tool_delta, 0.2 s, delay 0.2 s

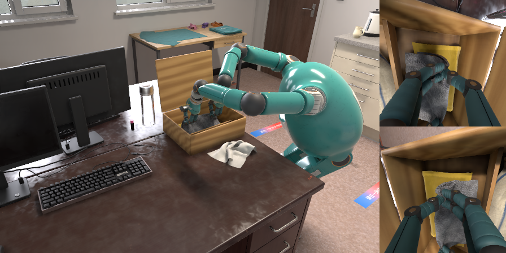R 128 728 1376, -18 91 37, 52 40 -75, 0, tips 0 -5 145, 12 6 147, -12 4 146. L -9 725 1289, -28 91 30, -51 -41 76, 0, tips 0 5 145, 12 -4 146, -12 -5 147. Base. Camera 810, 0 51 86, 100 -1 0

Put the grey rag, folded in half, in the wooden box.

R499485522508500500500t500518490i500485493m500487493 L499516521493500500500t500483491i500513493m500515493
